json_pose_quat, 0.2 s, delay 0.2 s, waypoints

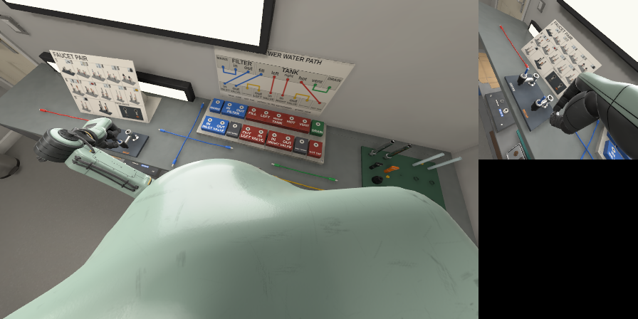R 578 355 1066, 11 -1 -99, 99 -7 11, 1, tips 20 41 148, 22 69 151, 8 54 76, -13 51 67. Base. Camera 87 -19 1641, 38 -14 -91, -34 -94 0
{"arm": {"position": [0.578, 0.355, 1.066], "rotation": [0.042, 0.732, 0.679, 0.037], "gripper": 0.001, "thumb": [0.020, 0.041, 0.148], "index": [0.022, 0.069, 0.151], "middle": [0.008, 0.054, 0.076], "ring": [-0.013, 0.051, 0.067]}, "base": [0.000, 0.000, 0.000]}

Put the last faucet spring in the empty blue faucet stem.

{"arm": {"position": [0.634, 0.380, 1.062], "rotation": [0.025, 0.736, 0.677, 0.022], "gripper": 0.000, "thumb": [0.021, 0.048, 0.147], "index": [0.023, 0.062, 0.149], "ring": [-0.013, 0.050, 0.068]}, "base": [0.000, 0.000, 0.001]}
